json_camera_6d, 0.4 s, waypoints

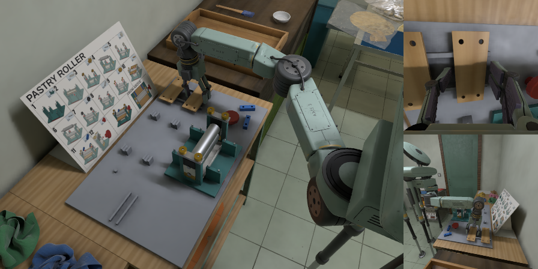R -17 -149 1160, 15 68 71, 87 25 -42, 70. Camera 845, 0 -63 -77
{"arm": {"position": [-0.017, -0.149, 1.160], "rotation": [0.464, -0.687, 0.559, 0.872, 0.245, -0.423], "gripper": 0.070}}

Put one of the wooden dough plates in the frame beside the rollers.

{"arm": {"position": [-0.017, -0.146, 1.162], "rotation": [0.464, -0.687, 0.559, 0.872, 0.245, -0.423], "gripper": 0.070}}
